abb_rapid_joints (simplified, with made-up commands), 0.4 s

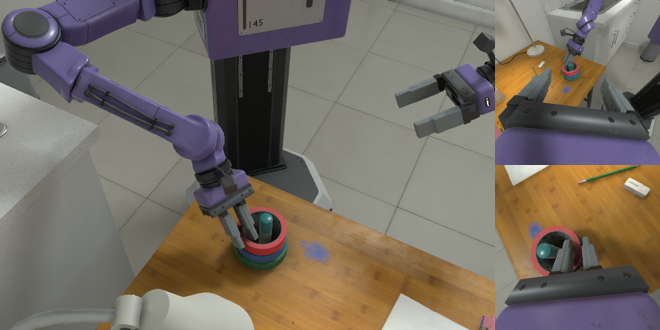R joints 104 64 56 122 36 46 46, 535 -201 76, 60 24 -76, 37 -93 0, 22. L joints 141 39 24 98 46 -74 75, 501 113 287, -11 -92 -38, -94 21 -25, 94. Torso joints 676. Camera 1023 -336 887, -62 18 -76, 28 96 0
T_ROB_R: MoveAbsJ [103.6,64.2,56.2,122.1,35.6,46.5,45.7], v10, fine, tool0;
T_ROB_R: g_MoveTo 21.7;
T_ROB_L: MoveAbsJ [140.7,38.9,23.9,97.7,46.0,-74.2,74.5], v10, fine, tool0;
T_ROB_L: g_MoveTo 94.0;
Set_torso [675.9];

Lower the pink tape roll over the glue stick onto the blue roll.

T_ROB_R: MoveAbsJ [115.5,70.2,57.6,128.5,47.6,55.2,33.7], v200, fine, tool0;
T_ROB_L: MoveAbsJ [140.7,38.9,23.9,97.6,46.0,-74.3,74.5], v10, fine, tool0;
